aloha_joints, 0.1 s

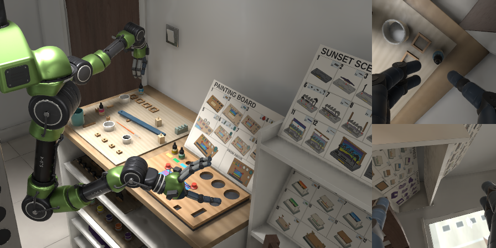R joints 47 -20 141 1 -58 -1, 398 -548 1040, 68 -69 24, -17 17 97, 126, tips 0 -75 146, 12 74 147, -12 74 147. L joints 11 57 51 -12 -74 -160, 789 385 940, -6 -3 -100, 85 52 -7, 36, tips 0 27 146, 12 -26 146, -12 -26 146. Torso joints 531. Base. Camera -435 -1418 1952, 55 66 -51, 77 -64 1
[0.200, 0.993, 0.890, -0.217, -1.286, -2.793, 0.29, 0.000, 0.027, 0.146, 0.012, -0.026, 0.146, -0.012, -0.026, 0.146, 0.815, -0.342, 2.468, 0.020, -1.006, -0.016, 1.00, 0.000, -0.075, 0.146, 0.012, 0.074, 0.147, -0.012, 0.074, 0.147, 0.531, 0.000, 0.000, 0.000]

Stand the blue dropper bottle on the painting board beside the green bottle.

[0.205, 0.991, 0.819, -0.201, -1.192, -2.810, 0.29, 0.000, 0.028, 0.146, 0.012, -0.027, 0.146, -0.012, -0.026, 0.146, 0.815, -0.343, 2.468, 0.020, -1.005, -0.015, 1.00, 0.000, -0.075, 0.146, 0.012, 0.074, 0.147, -0.012, 0.074, 0.147, 0.531, 0.000, 0.000, 0.000]
